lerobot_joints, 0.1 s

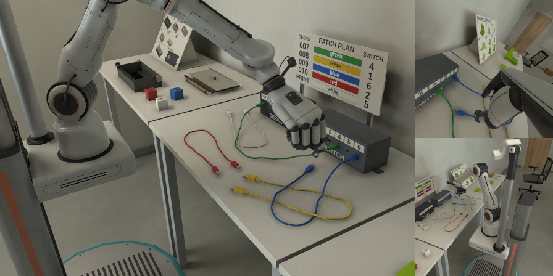R joints 28 26 102 -61 37 86, 616 -379 107, 16 1 -99, 17 -99 2, 23, tips 22 35 177, 21 97 178, 9 62 105, -14 57 94, -31 55 85. Torso joints 488. Base. Camera -31 -1128 663, 36 81 -47, 89 -44 -7
{"j1.pos": 28.2, "j2.pos": 25.6, "j3.pos": 102.2, "j4.pos": -61.1, "j5.pos": 36.5, "j6.pos": 86.1, "grip.pos": 17, "thumb_x.pos": 21.8, "thumb_y.pos": 35.0, "thumb_z.pos": 177.0, "index_x.pos": 21.5, "index_y.pos": 97.1, "index_z.pos": 178.1, "middle_x.pos": 9.0, "middle_y.pos": 61.9, "middle_z.pos": 105.2, "ring_x.pos": -14.1, "ring_y.pos": 56.9, "ring_z.pos": 93.8, "little_x.pos": -30.7, "little_y.pos": 55.2, "little_z.pos": 84.5, "t1.pos": 488.4, "forward.pos": 0.0, "left.pos": 0.0, "turn_left.pos": 0.0}

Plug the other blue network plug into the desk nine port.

{"j1.pos": 29.6, "j2.pos": 24.6, "j3.pos": 106.2, "j4.pos": -60.5, "j5.pos": 29.6, "j6.pos": 84.9, "grip.pos": 17, "thumb_x.pos": 21.6, "thumb_y.pos": 34.8, "thumb_z.pos": 176.9, "index_x.pos": 21.8, "index_y.pos": 97.1, "index_z.pos": 177.8, "middle_x.pos": 8.9, "middle_y.pos": 61.7, "middle_z.pos": 105.1, "ring_x.pos": -13.8, "ring_y.pos": 56.8, "ring_z.pos": 93.8, "little_x.pos": -30.4, "little_y.pos": 55.1, "little_z.pos": 84.6, "t1.pos": 488.4, "forward.pos": -0.1, "left.pos": 0.0, "turn_left.pos": 0.0}
